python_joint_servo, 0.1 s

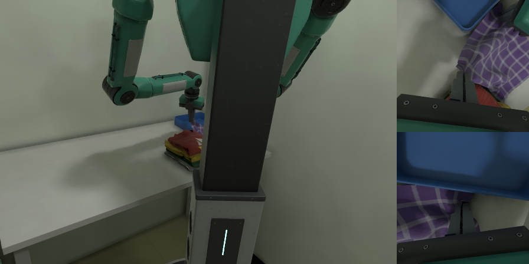R joints 37 3 -46 37 34 -59 -28, 644 -99 14, 8 11 -99, 78 -62 0, 2. L joints 23 15 -52 88 22 -81 27, 530 50 133, 19 -8 -98, -37 -93 0, 2. Torso joints 920. Base. Camera -744 168 603, 92 -11 -38, -9 -99 9
right.servo_j([0.638, 0.052, -0.798, 0.654, 0.595, -1.033, -0.488])
right.gripper.move(0.002)
left.servo_j([0.403, 0.259, -0.900, 1.537, 0.376, -1.408, 0.470])
left.gripper.move(0.002)
torso.move(0.920)
base.move(0.000, 0.000, 0.000)

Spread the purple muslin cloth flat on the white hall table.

right.servo_j([0.637, 0.050, -0.797, 0.644, 0.598, -1.026, -0.494])
right.gripper.move(0.000)
left.servo_j([0.403, 0.259, -0.900, 1.536, 0.377, -1.408, 0.469])
left.gripper.move(0.000)
